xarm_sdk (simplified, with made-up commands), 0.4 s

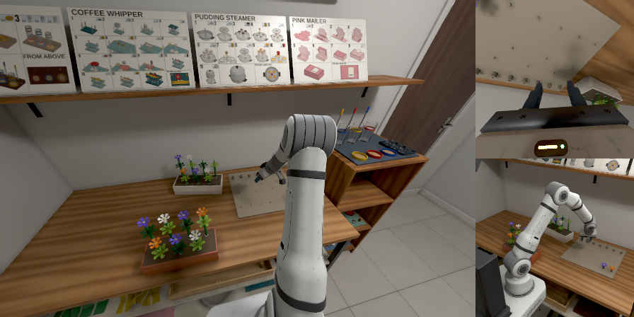R 648 -139 166, 44 22 -87, -45 89 0, 49. Base. Camera 10 131 765, 81 -18 -56, -21 -98 0
arm.set_servo_cartesian([647.8, -138.5, 165.8, -180.0, 29.4, -153.1])
arm.set_gripper_position(380)
base.move(0.0, 0.0, 0.0)

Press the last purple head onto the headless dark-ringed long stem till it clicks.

arm.set_servo_cartesian([615.5, -228.4, 128.5, -179.6, 29.3, -151.2])
base.move(0.1, 0.0, 0.0)
